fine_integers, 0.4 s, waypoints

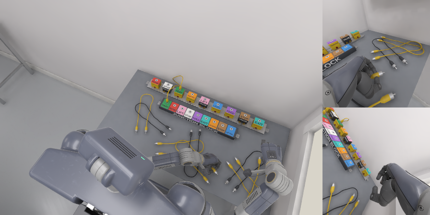R 461 -452 235, 34 -13 -93, 88 40 26, 11, tips 17 29 106, 17 65 108, 6 43 74, -10 40 66, -22 39 60. L 344 -293 32, -22 -41 -88, -88 48 -1, 2, tips 18 -34 106, 18 -58 108, 7 -45 62, -10 -44 55, -22 -42 50. Base. Camera -16 -199 1236, 42 24 -87, 45 -89 -3
46105,-45236,23543,15384,23081,1123,1086,1716,2855,10616,1736,6550,10810,620,4332,7405,-984,3998,6579,-2163,3876,5962,34410,-29277,3155,13714,-23281,3508,213,1759,-3429,10576,1836,-5765,10781,660,-4518,6195,-988,-4353,5523,-2203,-4244,5040,0,0,0

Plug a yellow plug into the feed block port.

43414,-49775,24184,17012,21224,1554,1118,1702,2761,10628,1737,6502,10808,616,4358,7401,-991,4011,6569,-2141,3870,5963,35455,-29305,8968,13844,-25963,2572,0,1852,-4350,10152,2041,-4655,10159,659,-4516,6148,-994,-4404,5470,-2158,-4227,5052,-1,4,-2
